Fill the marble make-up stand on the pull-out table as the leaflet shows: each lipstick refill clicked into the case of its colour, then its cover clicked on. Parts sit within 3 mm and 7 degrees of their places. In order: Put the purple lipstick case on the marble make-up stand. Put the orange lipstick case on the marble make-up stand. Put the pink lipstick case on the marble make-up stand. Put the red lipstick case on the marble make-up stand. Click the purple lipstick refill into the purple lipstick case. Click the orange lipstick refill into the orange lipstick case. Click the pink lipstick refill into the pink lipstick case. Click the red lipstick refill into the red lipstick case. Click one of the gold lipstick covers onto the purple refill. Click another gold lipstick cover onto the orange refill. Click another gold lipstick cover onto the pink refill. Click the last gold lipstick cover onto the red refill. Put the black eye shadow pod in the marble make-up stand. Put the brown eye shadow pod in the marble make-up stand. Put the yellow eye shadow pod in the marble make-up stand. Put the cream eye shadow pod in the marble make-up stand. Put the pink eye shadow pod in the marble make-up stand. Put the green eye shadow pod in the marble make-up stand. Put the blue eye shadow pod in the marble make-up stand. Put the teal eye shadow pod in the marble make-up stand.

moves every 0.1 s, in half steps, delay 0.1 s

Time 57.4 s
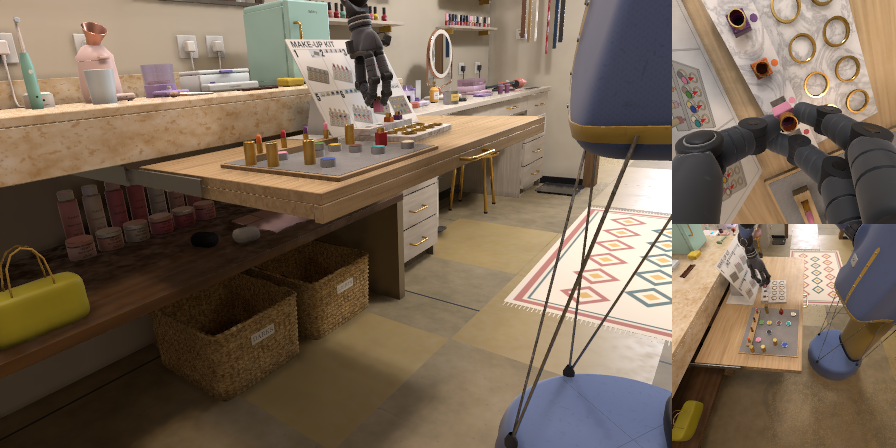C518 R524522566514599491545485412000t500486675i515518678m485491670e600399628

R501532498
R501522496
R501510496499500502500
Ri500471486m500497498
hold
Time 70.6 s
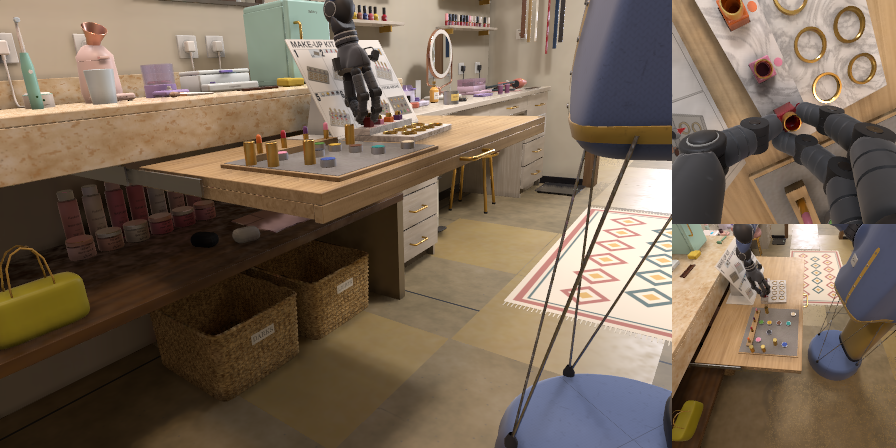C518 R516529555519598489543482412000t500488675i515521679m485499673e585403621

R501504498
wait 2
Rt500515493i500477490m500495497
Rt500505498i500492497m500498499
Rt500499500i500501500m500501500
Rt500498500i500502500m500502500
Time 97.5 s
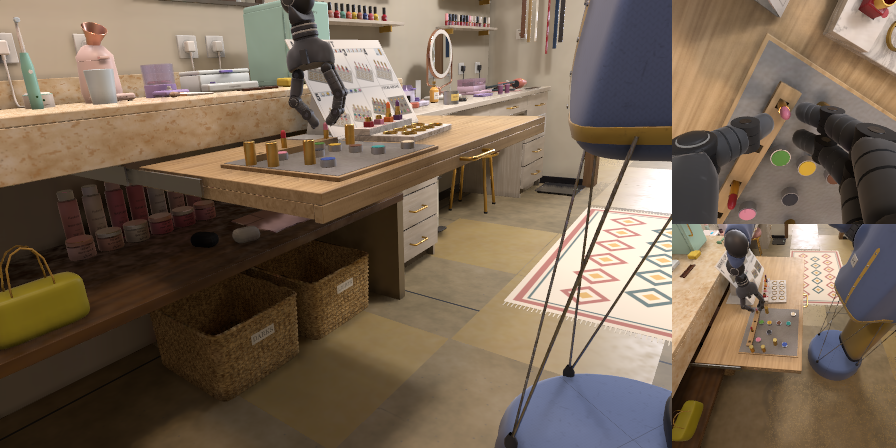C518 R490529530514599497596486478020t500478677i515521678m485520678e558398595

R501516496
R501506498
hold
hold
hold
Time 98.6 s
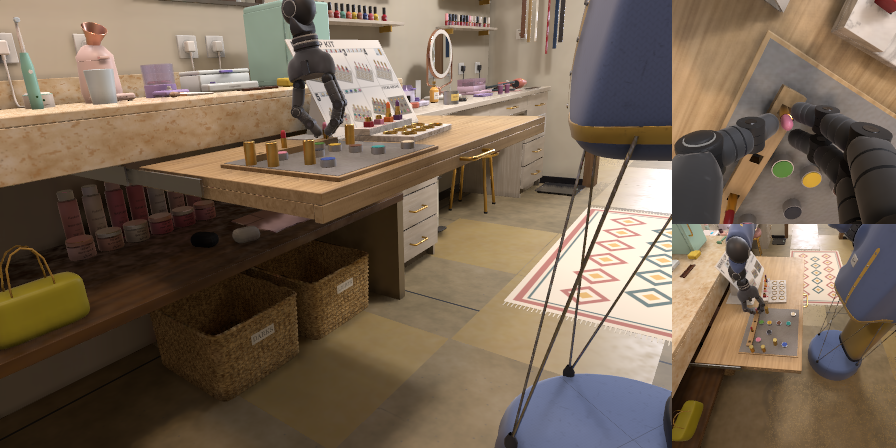C518 R490531530514599497596486478006t500485677i515514678m485513678e557400596

Rt500499500i500501500m500494500
Rt500505498i500495498m500496498
Rt500515493i500487495m500490495
Rt500524487i500480491m500485491
Rt500524487i500478490m500485492
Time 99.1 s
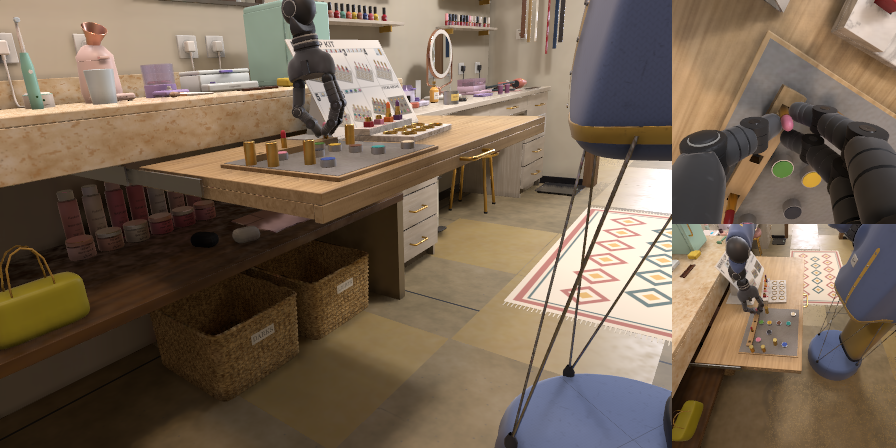C518 R490531530514599497596486478000t500489676i515514678m485504675e557400596

Ri500476489
Rt500521489m500490495
hold
hold
hold
R501466496
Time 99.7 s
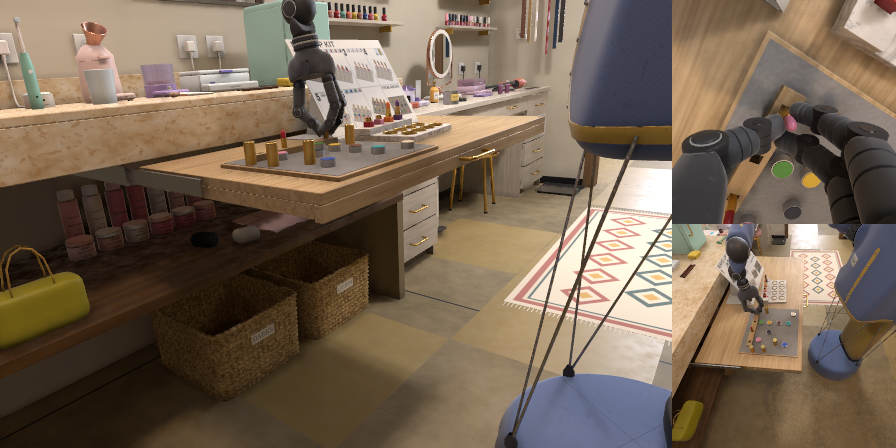C518 R490531530514599497596486478000t500490675i515514678m485501674e557400595

R501432498
R506416502
R514420509e532454500
R533430528
R553446550499498497500
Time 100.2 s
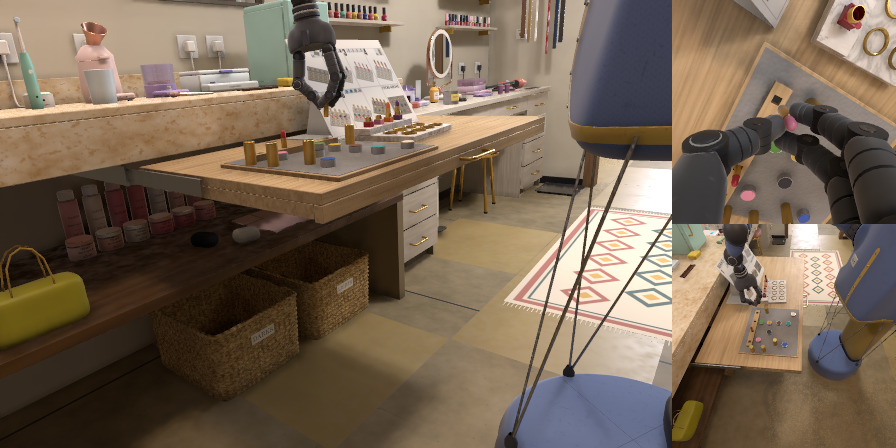C518 R493512534513599497596486477000t500491675i515514678m485501674e567388597

R567464565
R576478570e576486555
R579486573501498498500
R579490571501498496500
R577496571
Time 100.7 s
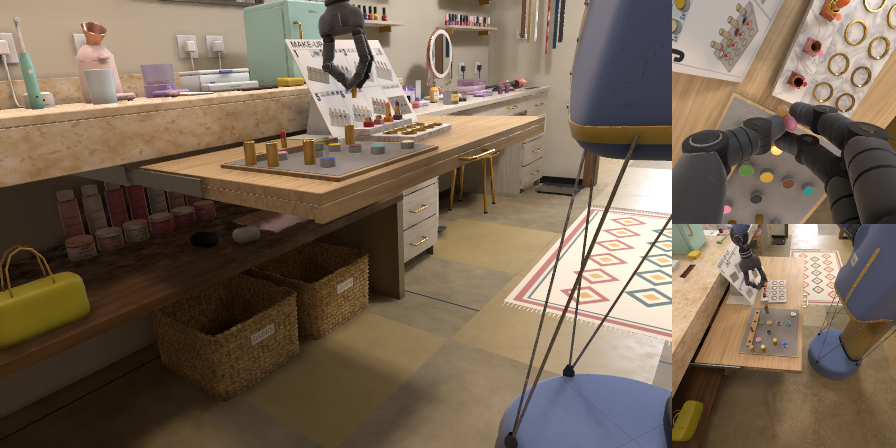C518 R515506555514599496597485479000t500491675i515514678m485501674e589385613

R569504564e571508547
R548514546499500497500t500520490i500475488e547510531
R528518524e520512517
R513512506e502510507
Re497506503
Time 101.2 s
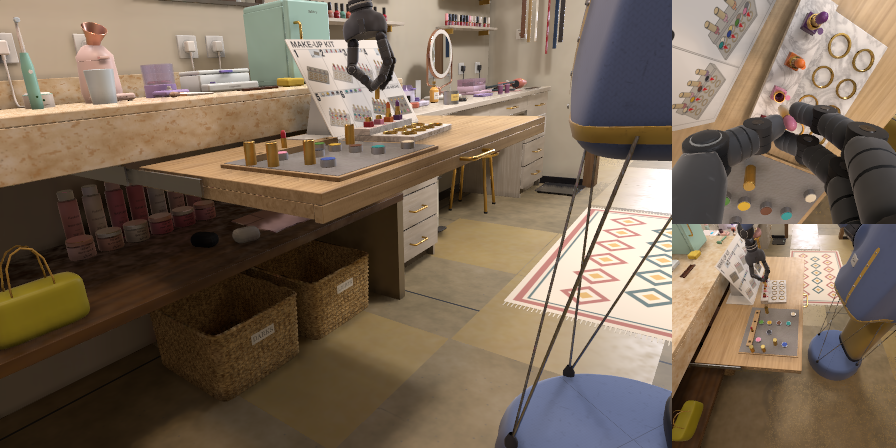C518 R525510565515599495597484479000t500490675i515514678m485500674e600387621

R501498498
hold
hold
hold
R499520496505498497500
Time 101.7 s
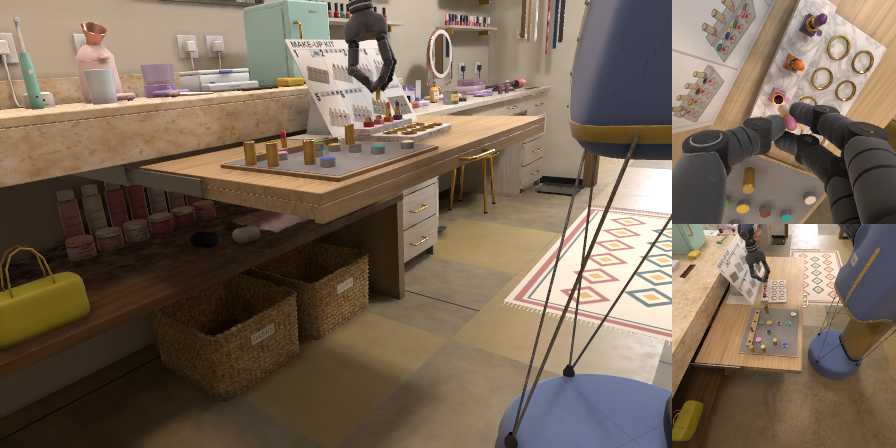C518 R525510565515599496597484479000t500490675i515514678m485500674e600387621

R499542496506498494500
R499542497
R501528498503500499500
R503512499
hold
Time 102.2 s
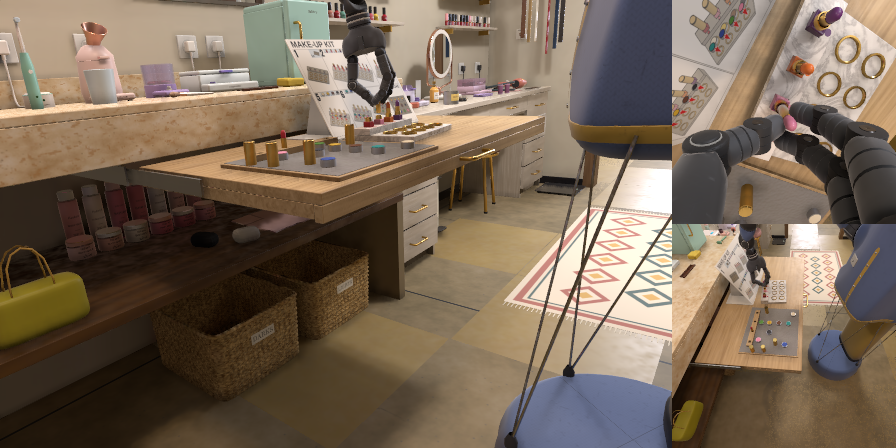C518 R524519565518598499596482480000t500490675i515514678m485500674e594391620

hold
hold
R499502496498500499500
R499508496497500501500
R501512496497500501500
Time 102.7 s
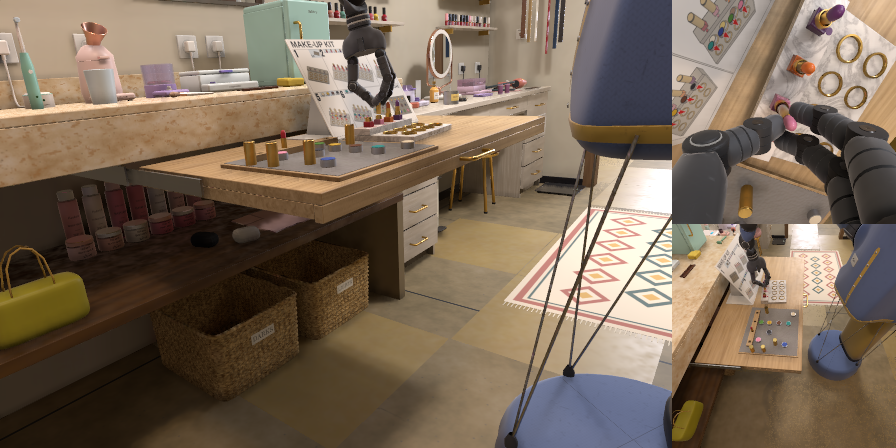C518 R524520565518598498596482480000t500490675i515514678m485500674e594392621

R503514497i500474487
R501516496
R501516496
R501514498e494508500
R501514498
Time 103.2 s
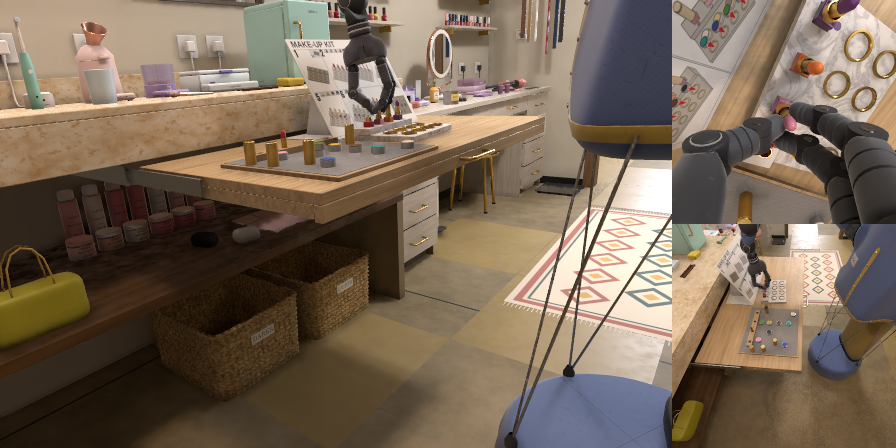C518 R524525564518598497596482480000t500490675i515514678m485500674e592394622

R501512498
R501516498
hold
R503510499t500522488i500478491
R503496497
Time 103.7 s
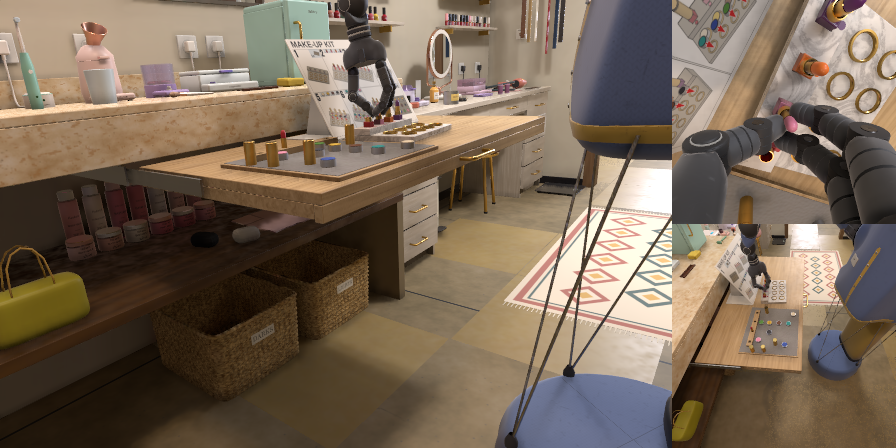C518 R524526564518598498596482480000t500491674i515515678m485501674e592395621

R503482497
R503480497
R501486496
hold
hold
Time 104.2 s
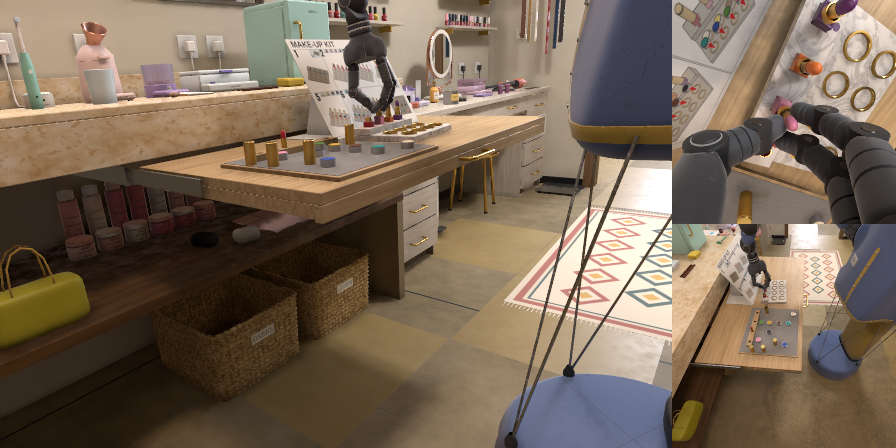C518 R524523564518598497596482480000t500491674i515515678m485501674e593394621

R501506498t500516492i500482493m500493497
R501512498t500506498i500494498m500497499
Rt500499500i500501500m500501500
Rt500498500i500502500m500502500
Rt500497500i500503500m500503500
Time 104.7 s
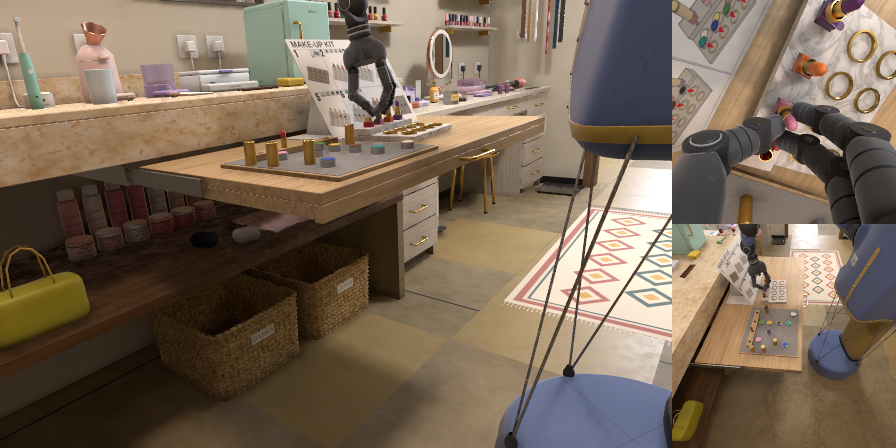C518 R524525564518598497596482480000t500489675i515518679m485502674e592395622

Rt500496500i500504500m500504500
Rt500492500i500506499m500513502
R501492498t500492501i500504500m500514503
R501468498i500500499m500513503
R499442496t500497501i500498500e516468491
